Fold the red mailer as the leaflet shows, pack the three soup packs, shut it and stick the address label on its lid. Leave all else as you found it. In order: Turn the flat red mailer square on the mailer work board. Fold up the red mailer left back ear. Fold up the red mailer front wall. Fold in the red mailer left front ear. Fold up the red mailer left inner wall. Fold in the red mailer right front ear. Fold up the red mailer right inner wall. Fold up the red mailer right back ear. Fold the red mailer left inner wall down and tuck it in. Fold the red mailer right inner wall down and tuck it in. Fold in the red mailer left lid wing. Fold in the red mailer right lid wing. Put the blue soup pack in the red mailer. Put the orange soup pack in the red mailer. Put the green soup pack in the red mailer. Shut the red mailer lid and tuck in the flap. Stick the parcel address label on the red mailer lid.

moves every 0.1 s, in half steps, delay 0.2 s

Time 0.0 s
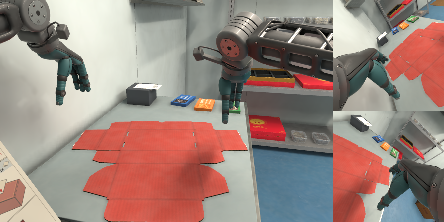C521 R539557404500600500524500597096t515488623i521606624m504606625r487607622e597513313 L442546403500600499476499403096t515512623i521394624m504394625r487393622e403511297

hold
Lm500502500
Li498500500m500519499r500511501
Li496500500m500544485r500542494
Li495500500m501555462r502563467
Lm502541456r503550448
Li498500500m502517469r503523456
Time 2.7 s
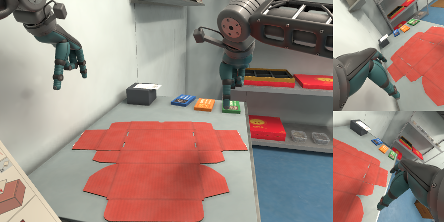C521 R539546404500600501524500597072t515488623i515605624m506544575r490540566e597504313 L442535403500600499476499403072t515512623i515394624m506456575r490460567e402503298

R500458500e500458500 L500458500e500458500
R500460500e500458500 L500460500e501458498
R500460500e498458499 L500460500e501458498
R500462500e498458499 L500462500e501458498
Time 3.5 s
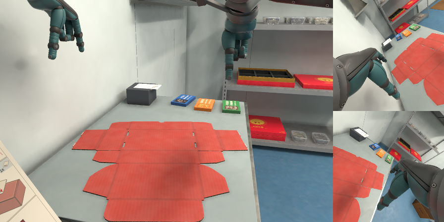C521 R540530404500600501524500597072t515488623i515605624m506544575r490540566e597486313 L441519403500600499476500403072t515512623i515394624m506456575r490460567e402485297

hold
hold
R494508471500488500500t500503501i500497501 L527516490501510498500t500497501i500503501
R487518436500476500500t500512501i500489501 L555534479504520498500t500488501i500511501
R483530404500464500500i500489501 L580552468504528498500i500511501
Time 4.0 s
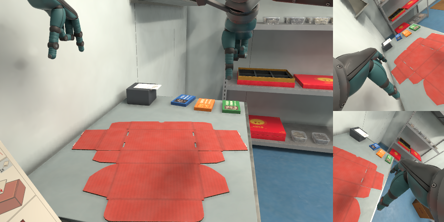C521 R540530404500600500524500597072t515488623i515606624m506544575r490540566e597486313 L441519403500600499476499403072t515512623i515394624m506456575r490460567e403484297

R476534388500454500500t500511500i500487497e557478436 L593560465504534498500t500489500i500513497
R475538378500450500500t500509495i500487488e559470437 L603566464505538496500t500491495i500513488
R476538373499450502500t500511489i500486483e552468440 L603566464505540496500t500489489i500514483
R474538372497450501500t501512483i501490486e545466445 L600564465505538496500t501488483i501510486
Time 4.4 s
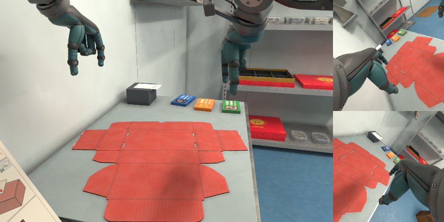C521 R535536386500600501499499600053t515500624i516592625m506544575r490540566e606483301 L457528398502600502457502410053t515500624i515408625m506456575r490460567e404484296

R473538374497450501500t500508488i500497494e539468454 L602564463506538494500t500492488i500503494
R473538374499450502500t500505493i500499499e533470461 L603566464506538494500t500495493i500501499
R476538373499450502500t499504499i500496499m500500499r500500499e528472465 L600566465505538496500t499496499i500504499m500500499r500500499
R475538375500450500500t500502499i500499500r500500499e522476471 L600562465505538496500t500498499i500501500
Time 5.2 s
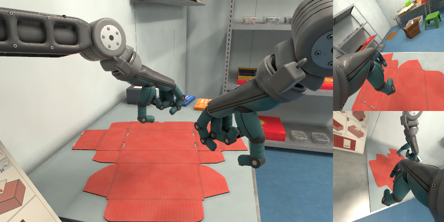C521 R524552331500600501431499572027t516518607i516575608m506544574r490540566e620471283 L501557382510599506415512448026t516482607i516425607m506456574r490460566e411491309

R488520434500474500500
R493510465497486501500
L499500502
R501500503500500500500
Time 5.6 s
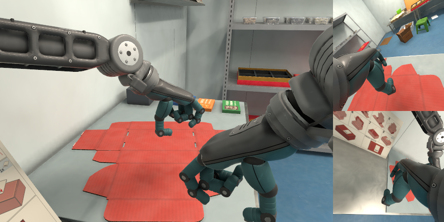C521 R519558311500600501413500550027t516518607i516576608m506544575r490540567e620471280 L509561379512599506411513456027t517482607i516424607m506456574r490460566e413492313

hold
R500500500
hold
B502500503
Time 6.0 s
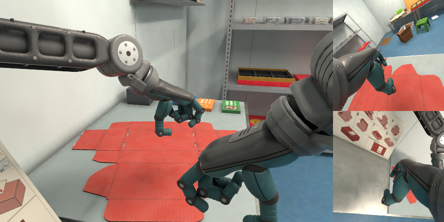C521 R519559310500600500412500548027t516518607i516576608m506544575r490540567e620471280 L509561379512599506411514456027t517482607i516424607m506456575r490460566e413492313

B504500509
B507500517
B511500524
B514500530
B518499536
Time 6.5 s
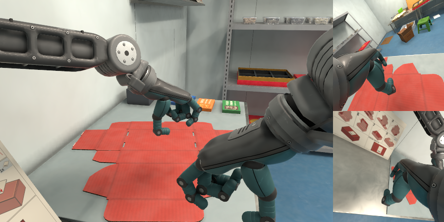C521 R519559312500600500411500546027t516518607i516576608m506544575r490540567e621471285 L507561381512599506412514454027t517482607i516424607m506456575r490460566e413492313

B521498543
B524498549
B527497554
B531494559
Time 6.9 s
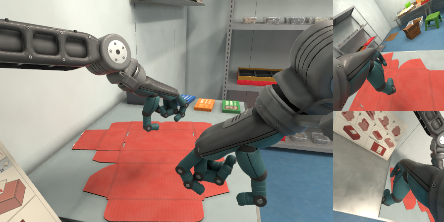C521 R519559321500600500407500536027t516518607i516576608m506544575r490540567e623471305 L500561388512599507418514445027t517482607i516424607m506456575r490460566e414492311

B534492564
B537491568
B540488572
B542484576
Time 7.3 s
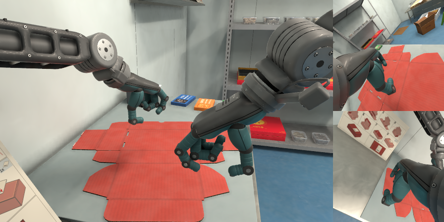C521 R520559337500600500402500519027t516518607i516576608m506544575r490540567e625471340 L489561400510599509429514431027t517482607i516424607m506456575r490460566e417492308

B543481579
B544477581
B544474582
B543471584
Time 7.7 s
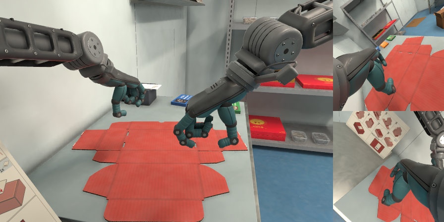C521 R519559359500600500400500497027t516518607i516576608m506544575r490540567e621471385 L475561413508599511446514417027t517482607i516424607m506456575r490460566e426492308

B541468585
B540465585
B537462584
B534461584
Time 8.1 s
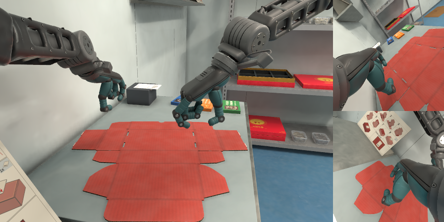C521 R518559383500600500404500472027t516518607i516576608m506544575r490540567e611471434 L462561424505599513469514406027t517482607i516424607m506456575r490460566e441492310

B531461582
B527460580
B523460577
B519462574
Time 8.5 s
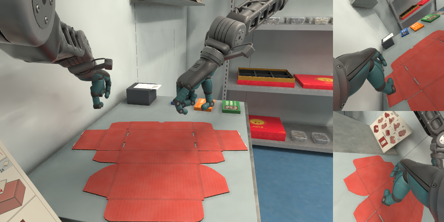C521 R517559405500600500414500449027t516518607i516576608m506544575r490540567e594471477 L452561431501599514493514401027t517482607i516424607m506456575r490460566e461492315

B516464570
L500500498 B513466566
B509468562
B507471557
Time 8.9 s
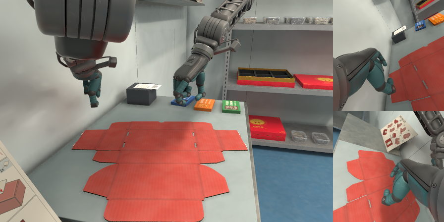C521 R516559422500600500428500431027t516518607i516576608m506544575r490540567e575471510 L447561433498599514515514402027t517482607i516424607m506456575r490460566e481492322

B506475551
B504478546
B502481540
B501484533
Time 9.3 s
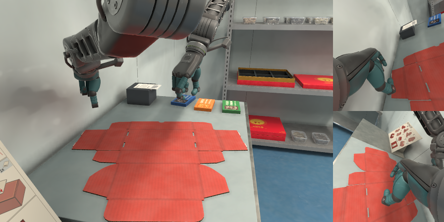C521 R515559434500600500441500419027t516518607i516576608m506544575r490540567e558471530 L446561432496599513532514406027t517482607i516424607m506456575r490460566e499492329

B501488526
B501491520
B500494514
hold
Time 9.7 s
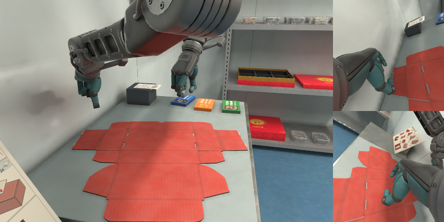C521 R515559439500600500450500414027t516518607i516576608m506544575r490540567e547471540 L446561431494599513542514410027t517482607i516424607m506456575r490460566e509492334

hold
hold
hold
hold
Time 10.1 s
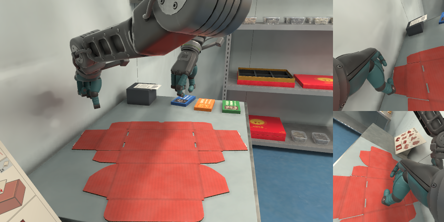C521 R515559440500600500452500412027t516518607i516576608m506544575r490540567e544471542 L446561430494599512544514411027t517482607i516424607m506456575r490460566e512492335

E488500
E463500
E429500
E399500
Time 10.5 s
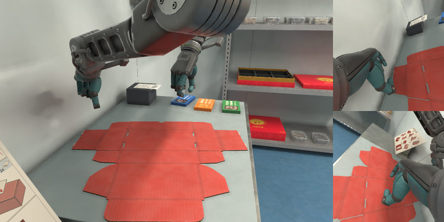C521 R515559440500600500452500412027t516518607i516576608m506544575r490540567e544471542 L446561430494599512544514411027t517482607i516424607m506456575r490460566e512492335

E380500
E378500
E394500
E425500
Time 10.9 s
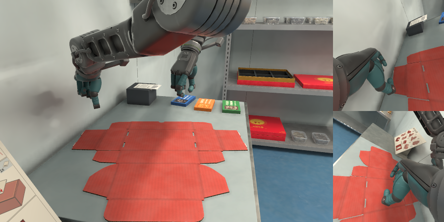C521 R515559440500600500452500412027t516518607i516576608m506544575r490540567e544471542 L446561430494599512544514411027t517482607i516424607m506456575r490460566e512492335

hold
hold
hold
hold
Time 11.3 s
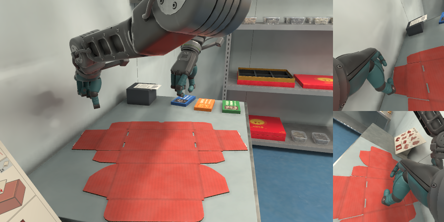C521 R515559440500600500452500412027t516518607i516576608m506544575r490540567e544471542 L446561430494599512544514411027t517482607i516424607m506456575r490460566e512492335

hold
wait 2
R515516511497510503500 L506510474
R532534523493520506500 L512520448502498501500
R548544528492526508500 L519526432
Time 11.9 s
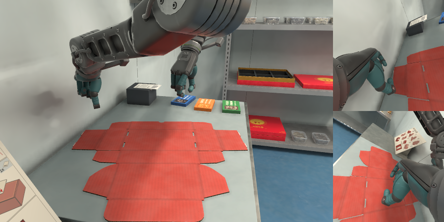C521 R515559441499600500451499413027t516518607i516576608m506544575r490540567e544471542 L446561430494599512544514411027t517482607i516424607m506456575r490460566e512492335

R546546528492528508500 L516524430502498501500
R546546528492526508500 L514524431502498501500
R543542527494524508500 L516524437
R539538526496520507500e569488463 L514520445500498500500
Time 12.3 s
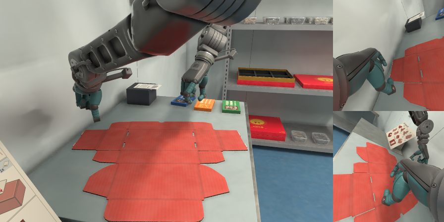C521 R524568447494600494436492424027t516518607i516576608m506544575r490540567e561468538 L449567415493599514545516412027t517482607i516424607m506456575r490460566e512487324

R535534525495520505500e532496478 L511518450502496501500
R532536523493520506500e502506491 L510520448
R541548525492524508500e486520491 L518528430502498501500
R544562529492526510500 L521534409502498501500
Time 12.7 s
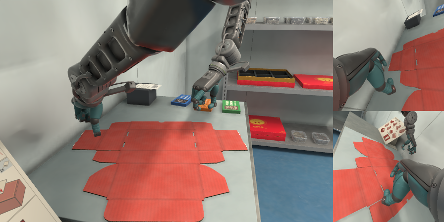C521 R532577452489599492425486435027t516518607i516576608m506544575r490540567e576466531 L452571403492599515547517413027t517482607i516424607m506456575r490460566e511482314

R533560519493520506500 L524538395502496501500
R514550507497510503500 L522540394502496501500
R503530503 L522544400502496501500
R500512502 L519546407502498501500
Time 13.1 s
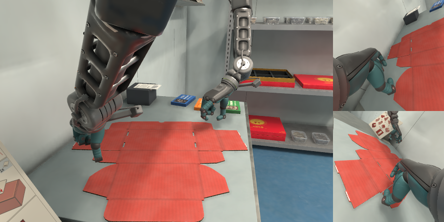C521 R540589457482598489417479449027t516518607i516576608m506544575r490540567e572472527 L457579384490598517548519415027t517482607i516424607m506456575r490460566e503472303

L517550441
L506548474502500500500
L501532496
hold
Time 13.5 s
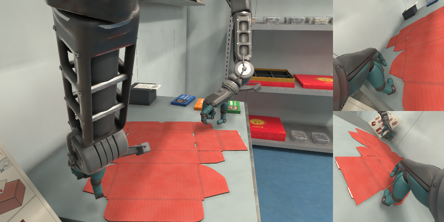C521 R540592457482598489417479449027t516518607i516576608m506544575r490540567e571474525 L460589367489598518550521416027t517482607i516424607m506456575r490460566e492467299

hold
L502500501
hold
hold
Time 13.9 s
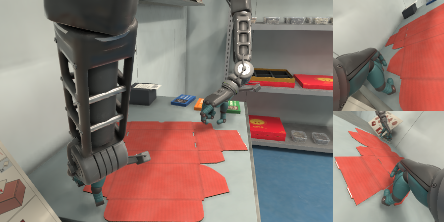C521 R540592457482598489417479449027t516518607i516576608m506544575r490540567e571474525 L460592367490598518550521416027t517482607i516424607m506456575r490460566e491469301

R500502500 L500502500
R502506500 L504506499498498500500
R502510500498500500500 L506510499
R500510500 L504510499
R498510500 L498510499
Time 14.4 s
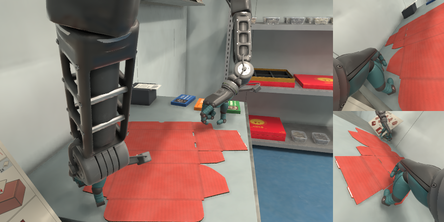C521 R540592457482598489417479449027t516518607i516576608m506544575r490540567e571475525 L460592367489598518550521416027t517482607i516424607m506456575r490460566e492470302

R500508500 L498508500
R500506498 L503506503
R495504495 L506502507
R492504492 L508502506
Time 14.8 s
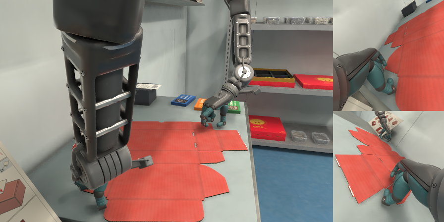C521 R540594457482598488417479449027t516518607i516576608m506544575r490540567e570476523 L461594367489598517550520416027t517482607i516424607m506456575r490460566e492471303

R489504490 L510502508
R495502487 L503504512
R508502484500504500500 L485504516500496500500
R523504476500510498500 L468504522500492500500
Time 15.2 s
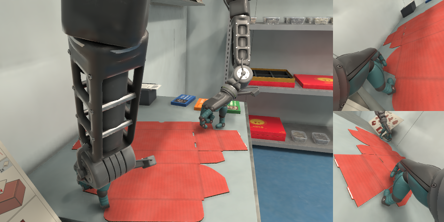C521 R539595456482598489417479449027t516518607i516576608m506544575r490540567e570477522 L462595368489598517550520416027t517482607i516424607m506456575r490460566e493472304

R531504466500512500500 L458504531500488500500
R535504459500514500500t500499500 L450504539500484500500
R534504453500518500500 L447504545500482500500
R532502451500518500500 L450504549500482500500t499501500
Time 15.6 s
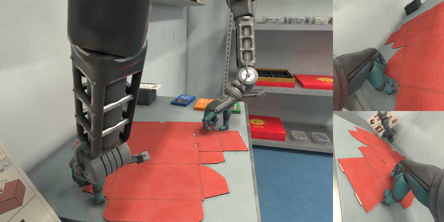C521 R542596450482598489414479454027t515518607i516576608m506544575r490540567e572479517 L456596373488598517555521419027t517482607i516424607m506456575r490460566e494475307

R526502453500518500500t501498500 L454504548500482500500
R521502458500516500500t502498500 L461504544500484502500
R516502463500514500500t503498500 L470504536500486502500
R510502473500510500500t503498500 L479502525498490500500
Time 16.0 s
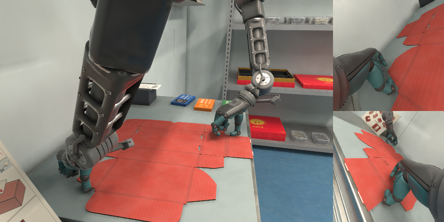C521 R549596440481598492409479465027t514518606i516576608m506544575r490540567e577481506 L445596384487598515565520427028t516482606i516424607m506456575r490460566e498482315

R503502487
Lt501500500
Rt502498500
Lt502500500
